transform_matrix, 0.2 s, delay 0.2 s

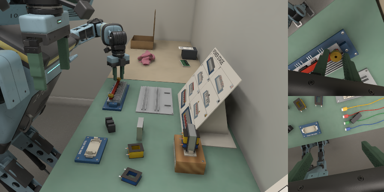R 339 -382 343, 0 0 -100, 0 -100 0, 110. L 355 316 64, 0 1 -100, 73 68 1, 31. Base. Camera 557 -830 523, -5 90 -44, 100 7 5
right matrix: 1.000 0.000 0.000 0.339 0.000 -1.000 0.000 -0.382 0.000 0.000 -1.000 0.343; gripper: 0.110
left matrix: -0.684 0.729 0.000 0.355 0.729 0.684 0.007 0.316 0.005 0.005 -1.000 0.064; gripper: 0.031
base: 0.000 0.000 0.000

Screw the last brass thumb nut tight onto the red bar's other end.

left matrix: -0.997 -0.078 0.002 0.355 -0.078 0.997 0.008 0.316 -0.003 0.008 -1.000 0.064
